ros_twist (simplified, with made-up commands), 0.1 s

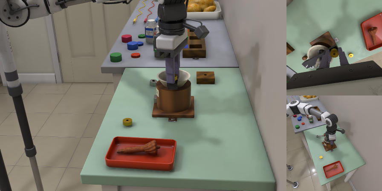R 729 -336 130, 0 0 -100, -44 -90 0, 26. Camera 637 -1213 512, 1 90 -44, 100 -4 -5

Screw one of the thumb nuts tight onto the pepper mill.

twist: {linear: {x: 0.000, y: 0.000, z: 0.000}, angular: {x: 0.00, y: 0.00, z: -1.07}}
gripper: {position: 0.041}
